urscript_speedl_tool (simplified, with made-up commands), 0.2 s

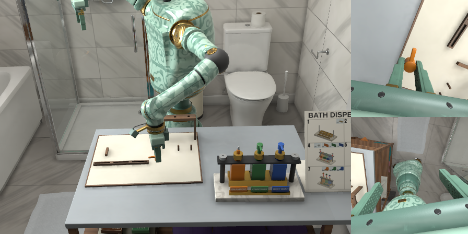R -465 593 1815, 0 100 0, -36 0 93, 110. L -98 907 1182, 0 100 0, -18 0 98, 21. Base. Camera 1032, -2 53 85, 100 3 0

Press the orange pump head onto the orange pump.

right: speedl(in_tool([0.000, 0.000, 0.000, 0.00, 0.00, 0.00]), a=5)
right: rq_move(0)
left: speedl(in_tool([-0.203, -0.070, -0.089, 0.01, 0.02, -1.03]), a=5)
left: rq_move(230)
set_base([0.000, 0.000, 0.00])
